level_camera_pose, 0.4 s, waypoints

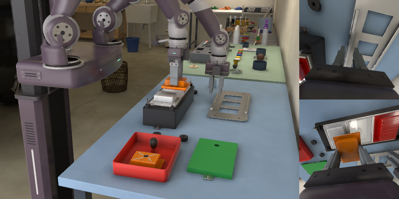R 100 342 1194, -1 100 0, 31 0 95, 55. L 281 434 1347, -1 100 0, 95 1 -31, 28. Base. Camera 491, 0 33 94, 100 0 0
R525585548499600500531500595055 L570608587499600500595501469028 B500500500

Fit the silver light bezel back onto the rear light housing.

R522592563499600501532500595051 L570610587499600500595501468028
